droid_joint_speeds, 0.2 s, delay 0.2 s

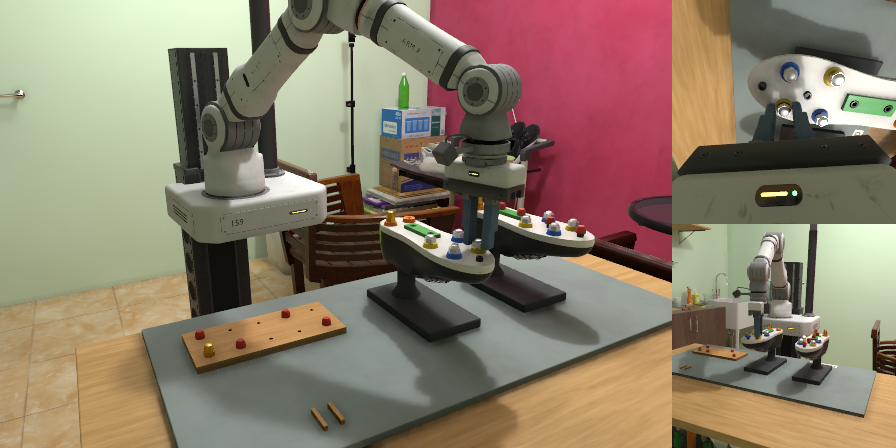R joints -13 48 70 1 62 -87, 709 152 183, -1 1 -100, -99 -17 1, 22. Torso joints 541. Base. Camera 1236 -423 445, -82 49 -30, 52 85 -2

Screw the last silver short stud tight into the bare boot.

[0.00, 0.00, 0.00, 0.01, -0.01, -1.45, 0.80, 0.000, 0.000, 0.000, 0.00]
